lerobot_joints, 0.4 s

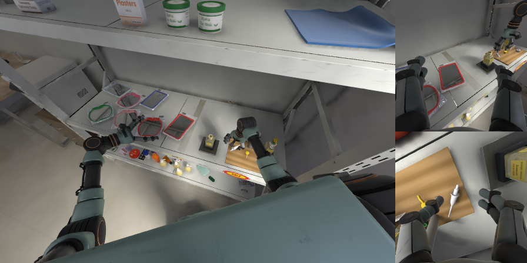R joints 8 18 87 20 -88 -39, 485 -343 95, 11 4 -99, 79 61 11, 66, tips 0 -42 145, 12 41 147, -12 41 147. L joints 15 13 80 84 -69 4, 599 121 282, 42 -87 -25, -91 -40 -14, 126, tips 0 75 145, 12 -74 147, -12 -74 147. Torso joints 861. Base. Camera 124 -19 833, 57 -15 -81, -25 -97 0
{"right_j1.pos": 7.8, "right_j2.pos": 17.9, "right_j3.pos": 86.6, "right_j4.pos": 20.1, "right_j5.pos": -88.4, "right_j6.pos": -38.7, "right_grip.pos": 52, "right_thumb_x.pos": 0.0, "right_thumb_y.pos": -41.9, "right_thumb_z.pos": 145.3, "right_index_x.pos": 11.5, "right_index_y.pos": 41.0, "right_index_z.pos": 146.8, "right_middle_x.pos": -11.5, "right_middle_y.pos": 41.1, "right_middle_z.pos": 146.8, "left_j1.pos": 15.4, "left_j2.pos": 12.7, "left_j3.pos": 80.3, "left_j4.pos": 84.3, "left_j5.pos": -69.0, "left_j6.pos": 4.2, "left_grip.pos": 100, "left_thumb_x.pos": 0.0, "left_thumb_y.pos": 75.1, "left_thumb_z.pos": 145.4, "left_index_x.pos": 11.5, "left_index_y.pos": -74.1, "left_index_z.pos": 146.5, "left_middle_x.pos": -11.5, "left_middle_y.pos": -74.1, "left_middle_z.pos": 146.5, "t1.pos": 861.4, "forward.pos": 0.0, "left.pos": 0.0, "turn_left.pos": 0.0}

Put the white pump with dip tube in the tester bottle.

{"right_j1.pos": 9.1, "right_j2.pos": 14.5, "right_j3.pos": 82.8, "right_j4.pos": 11.2, "right_j5.pos": -88.5, "right_j6.pos": -48.6, "right_grip.pos": 53, "right_thumb_x.pos": 0.0, "right_thumb_y.pos": -41.7, "right_thumb_z.pos": 145.2, "right_index_x.pos": 11.5, "right_index_y.pos": 41.6, "right_index_z.pos": 146.9, "right_middle_x.pos": -11.5, "right_middle_y.pos": 41.4, "right_middle_z.pos": 146.8, "left_j1.pos": 15.4, "left_j2.pos": 12.7, "left_j3.pos": 80.5, "left_j4.pos": 84.3, "left_j5.pos": -69.0, "left_j6.pos": 4.2, "left_grip.pos": 100, "left_thumb_x.pos": 0.0, "left_thumb_y.pos": 75.2, "left_thumb_z.pos": 145.4, "left_index_x.pos": 11.5, "left_index_y.pos": -74.1, "left_index_z.pos": 146.5, "left_middle_x.pos": -11.5, "left_middle_y.pos": -74.1, "left_middle_z.pos": 146.5, "t1.pos": 861.4, "forward.pos": 0.0, "left.pos": 0.0, "turn_left.pos": 0.0}
